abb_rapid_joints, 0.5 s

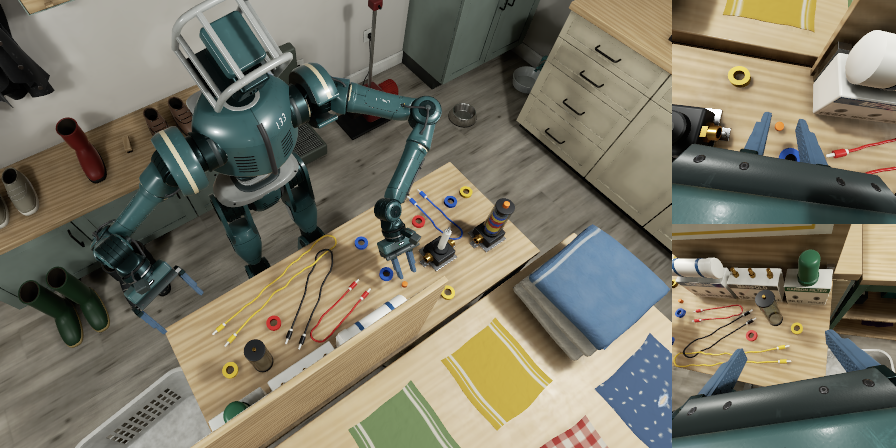R joints -8 52 45 132 -102 98 0, 365 -395 268, 61 21 -76, 32 -95 0, 110. L joints 85 47 -109 107 -142 53 77, 555 190 88, 64 -7 -77, -11 -99 0, 35. Torso joints 486. Base. Camera 862 -261 1264, -42 27 -87, 57 82 -1
T_ROB_R: MoveAbsJ [-7.6,52.5,45.5,132.1,-101.6,98.3,-0.3], vmax, fine, tool0;
T_ROB_R: g_MoveTo 110.0;
T_ROB_L: MoveAbsJ [85.2,46.9,-108.8,106.6,-141.6,52.8,76.7], vmax, fine, tool0;
T_ROB_L: g_MoveTo 34.9;
Set_torso [486.0];
Set_base [0.0,0.0,0.0];

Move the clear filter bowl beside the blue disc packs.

T_ROB_R: MoveAbsJ [-4.7,55.6,33.9,131.7,-107.2,91.7,5.5], vmax, fine, tool0;
T_ROB_R: g_MoveTo 84.0;
T_ROB_L: MoveAbsJ [89.9,51.7,-107.5,111.2,-135.3,53.5,70.0], vmax, fine, tool0;
